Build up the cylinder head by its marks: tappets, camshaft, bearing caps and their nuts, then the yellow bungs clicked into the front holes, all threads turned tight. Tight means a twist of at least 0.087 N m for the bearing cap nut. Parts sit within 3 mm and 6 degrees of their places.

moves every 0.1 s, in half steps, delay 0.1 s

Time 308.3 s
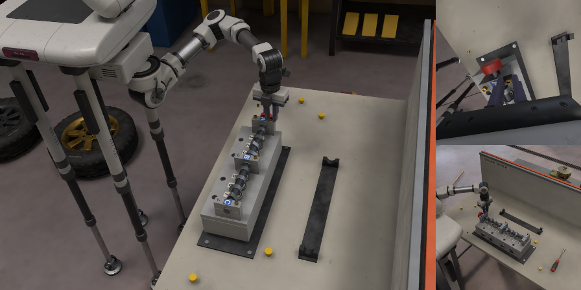C543 R519751544500600499587500450011e479701626

hold
R500500500500508500500
R500500500500528500500
R500500500499544498500
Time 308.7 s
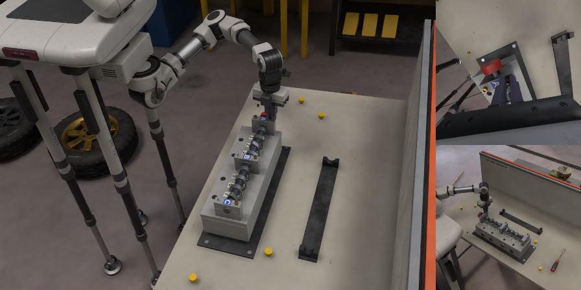C543 R519751544500600500584500447009e479701626

R500500500500550500500
R500500500500488500500
hold
hold
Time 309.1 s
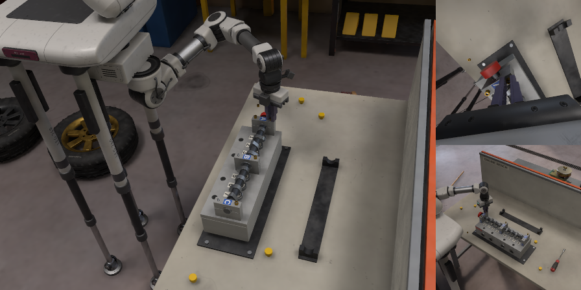C543 R519751544500600499579500439009e480703627

hold
hold
R500500500500498500510
hold
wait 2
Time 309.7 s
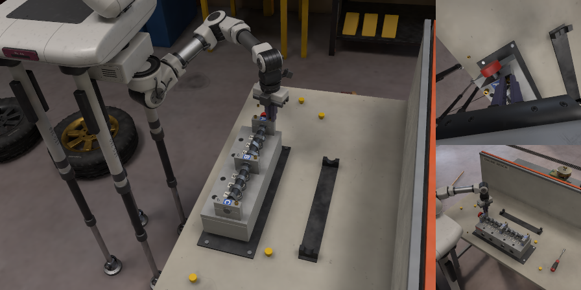C543 R519751544500600499580500440012e479702627

hold
hold
R500496500
R500482500
R499470513500496500509
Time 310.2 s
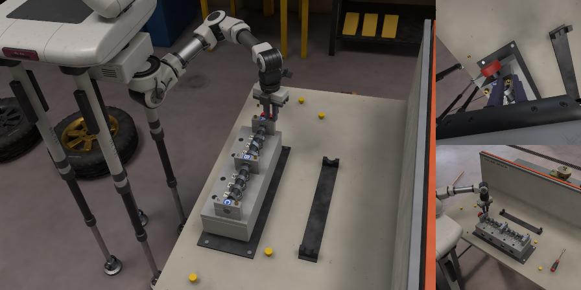C543 R519751544500600499580500441019e479702627

R497472543501486502500
R493486572501478502500
R491502590500476500500
R490518600500474500500
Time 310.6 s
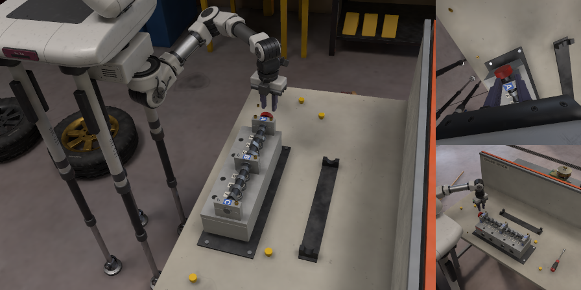C543 R518746553499600500585500448028e474700632

R490532600500474500500
R491542595500474500500
R492550592500472500500
R491556588501472502500
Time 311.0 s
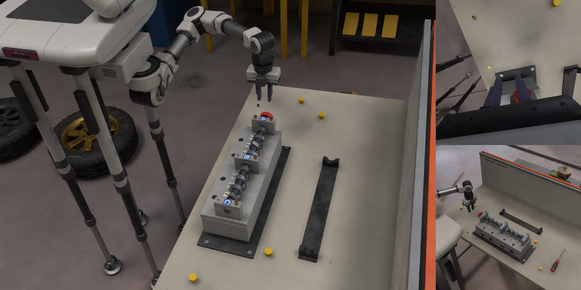C543 R515753576500600499595500468028e459704645

R491558588503474501500
R491558588502474499500
R491558588500474500500
R493558587500472500500
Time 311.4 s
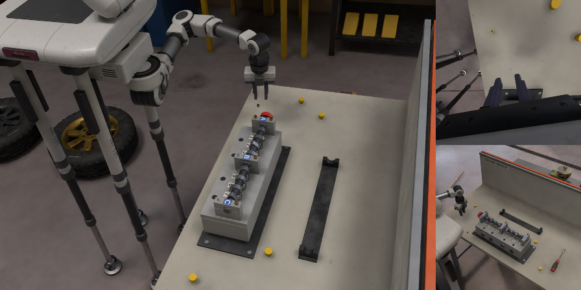C543 R513764593500600500599500485028e446711654

R493558587501472502500
R492558585500474500500
R491558580502476499500
R494556567502478499500
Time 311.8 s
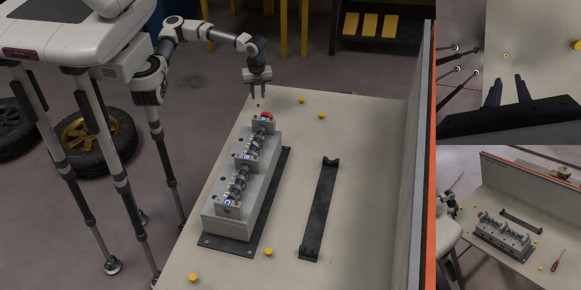C543 R512777611499600499600501505028e433718658

R497548538500484500500
R498536516500492500500
R501522504
R500512500
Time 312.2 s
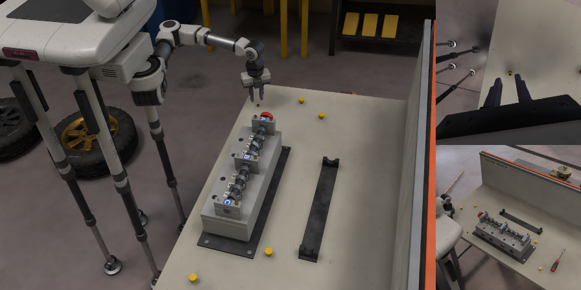C543 R510788621500600500599500517028e428723660

hold
hold
hold
R502514499500520500500
R503526498500538500500
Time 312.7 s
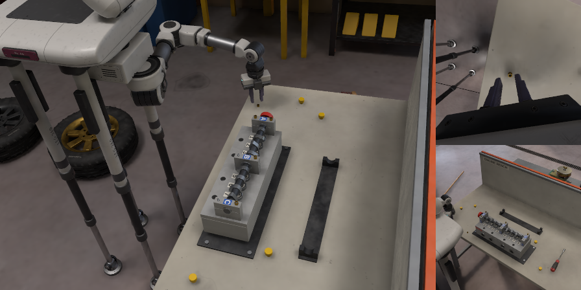C543 R511789621500600500599500517028e428723660

R503530498500530500500
R502526499500512500500
R500516500
R500506500
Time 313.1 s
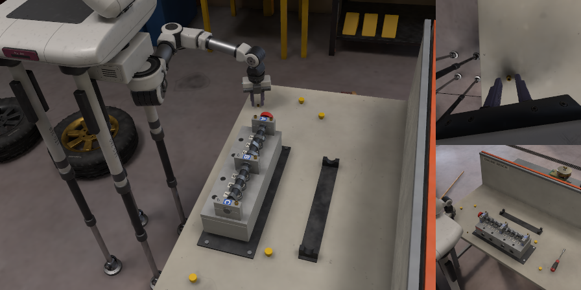C543 R511794621500600500600500498028e429726660

hold
hold
R500500500500502500472
hold
R500500500500500500500
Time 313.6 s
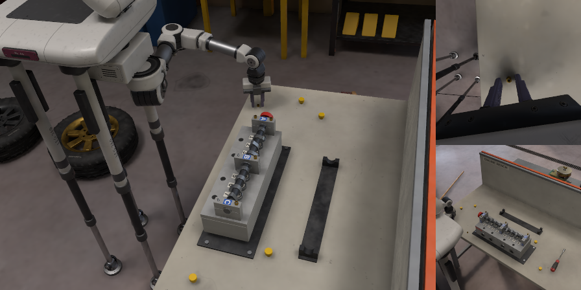C543 R511795621500600500600500498028e429726660

hold
hold
hold
R500490500
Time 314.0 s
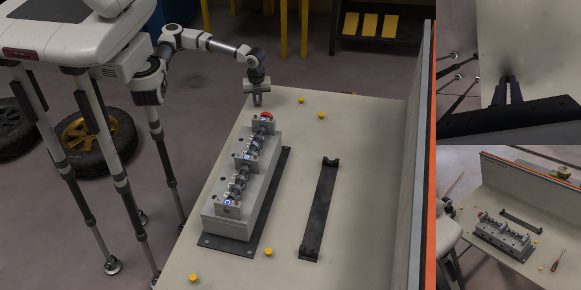C543 R511795621500600500600500498009e429726660

R501474497500498500500
R497456481500486500500
R490444453501468502500
R487438430501454502500
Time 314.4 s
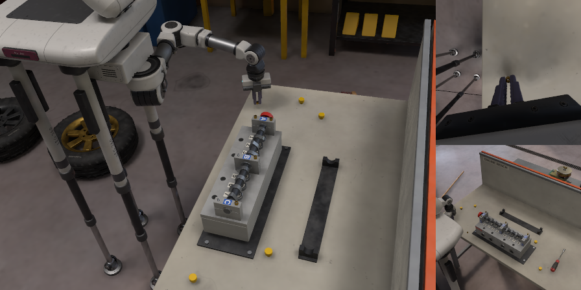C543 R511788618500600500600500505009e430724660

R482436416500448500500
R482436411500446500500
R483436410500444500500
R483438410500444500500
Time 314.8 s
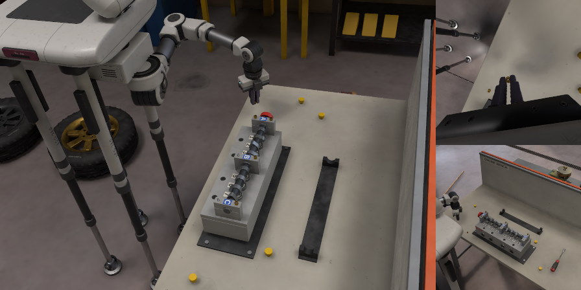C543 R507775600500600500591500542009e435715657

R480438410500444500500
R480436410498444501500
R480436410498444501500
R480438410500444500500e547446459
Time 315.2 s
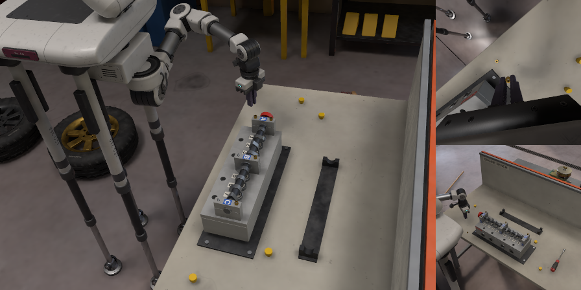C543 R503761580500600500566500575009e445703652

R482438409500446500500e556468458
R481442407500446500500e566488456
R482450404500444500500e573490447
R481462400500444500500e577492439
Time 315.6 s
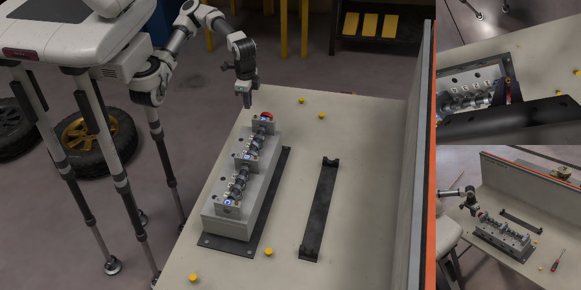C543 R499748560500600500531500595009e457695643

R478474395498444501500e579496428
R478484392498444501500e578496422
R478492392500444500500e575498414
R477496390500444500500e574504405
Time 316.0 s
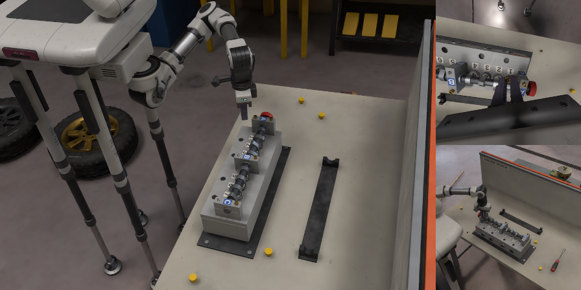C543 R495743537499600500491500600009e474694628

R477498390500444500500e563498400
R478498392500444500500e554498397
R478498395500446500500e544498396
R482508416500456500500e529494418
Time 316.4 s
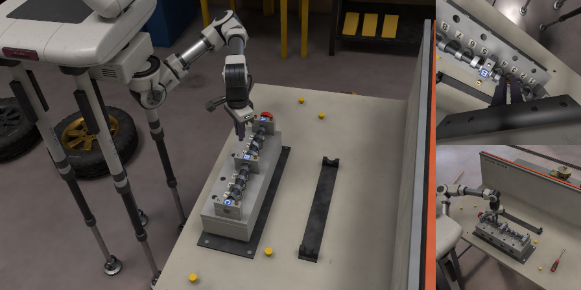C543 R490742514499600500452499588009e488693607

R491524451499470498500e519508453
R497530481499484498500e517526482
R498522494e514532493
R500510500e509522499
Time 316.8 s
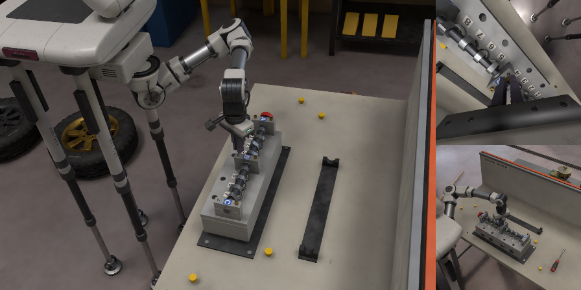C543 R489747504500600500436500577009e494695595

R500502500500500500500
hold
R500500500
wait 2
R498502501
R498506501
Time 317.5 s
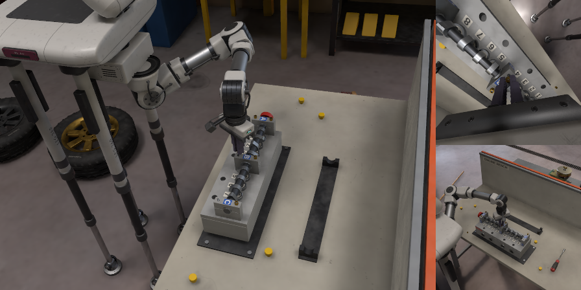C543 R489747504500600500436500577009e495698595

R500508500
R500508500
R500508500
R500508500
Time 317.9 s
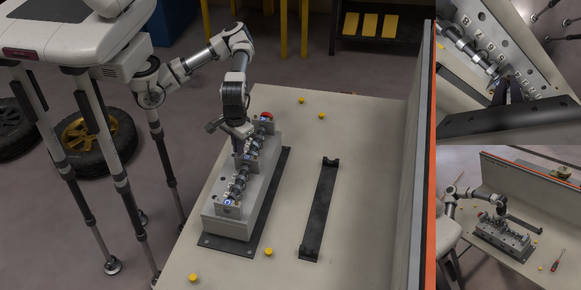C543 R488749504500600500436500577009e495698595

R500506500
R500502500
hold
hold
R500500500500544500500
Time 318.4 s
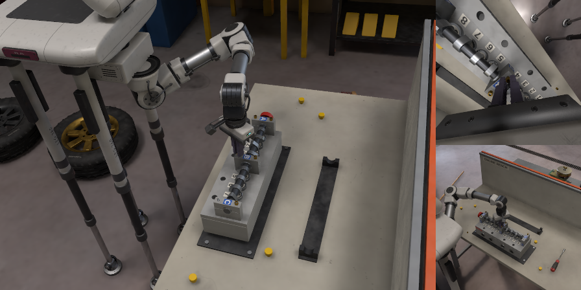C543 R488750504500600500436500577009e495699595

R500500500500590500500
R500500500498608501500
R500500500498610501500e513544491
R500500500498610501500e505516497
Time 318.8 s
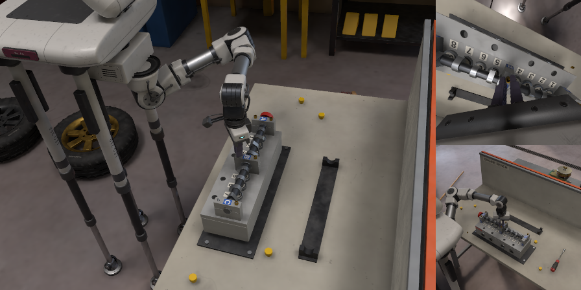C543 R488750504500600500483500598009e497704594

R500500500498610501500
R500500500498610501500e498496501
R500500500498610501500e498496501
R500500500498610501500
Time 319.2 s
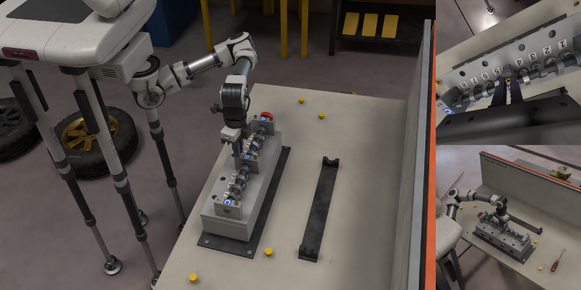C543 R488750504499600500560500580009e498707594

R500500500498610501500e500500500
R500502500498610501500
R501502502498610501500e498496504
R501502502498610501500e497494502
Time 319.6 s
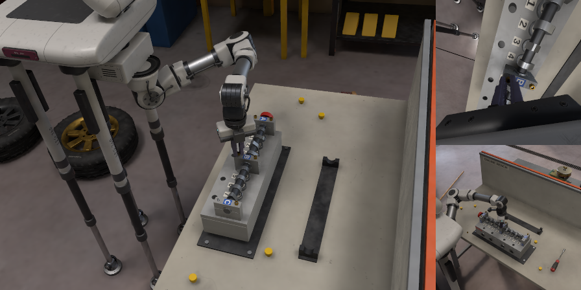C543 R488750504500600500599500512009e498707593

R501502502500608500500e500500500
R503502501500608500500e499496503
R503502501498610501500
R503502501498610501500e500502500
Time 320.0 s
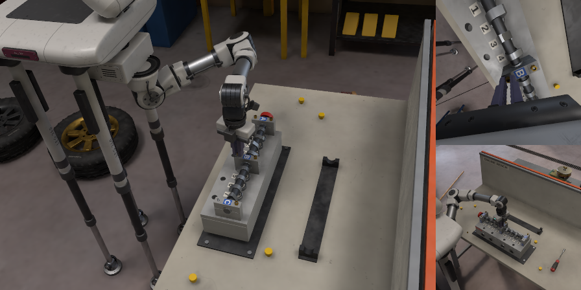C543 R488750504500600500583500444009e498706593

R503502501500610500500e498494501
R503502501499610498500e500502500
R503502501499610498500e498496501
R502502499498610501500
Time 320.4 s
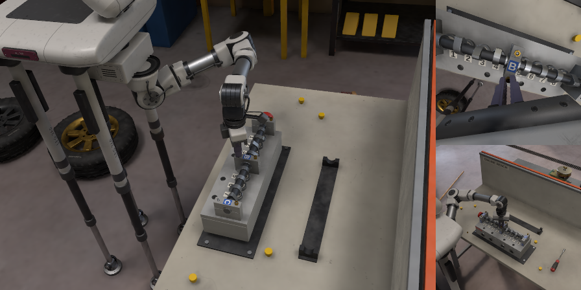C543 R488750504499600500506500400009e498707594

R502502499498610501500e498494501
R502502499498610501500e498496501
R502502499497610499500
R502502499497610499500
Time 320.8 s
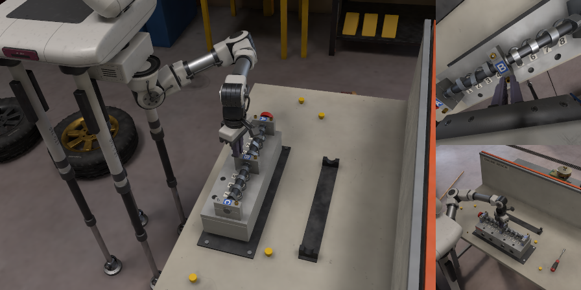C543 R488750504499600500432500427009e498707594

R502502499498602501510
R502502499500564500508
R502502499500524500500
hold
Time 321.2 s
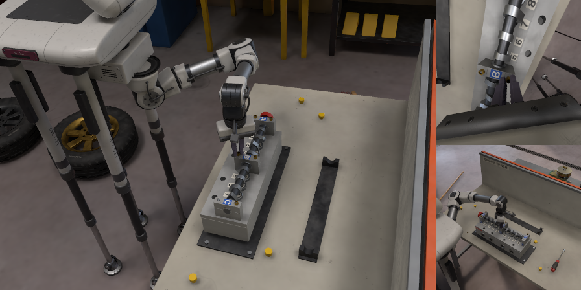C543 R488750505500600501401500486009e500713592

hold
hold
hold
hold
hold
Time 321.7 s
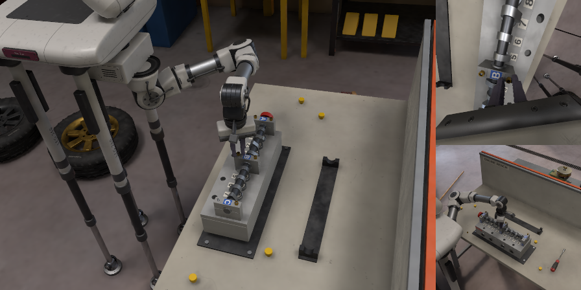C543 R488750504500600501401500487017e500713592

R500500500500456500500
R500500500500410500500
R500498500500392500500
R498500501500392500500
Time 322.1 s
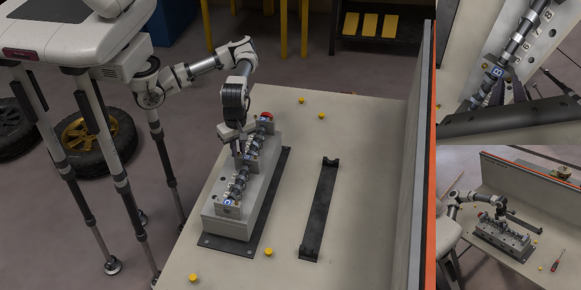C543 R488750504499600500415500448017e499710593

R500500500502392499500
R500500500502392499500e486454507
R500498500500390500500
R500498500500390500500
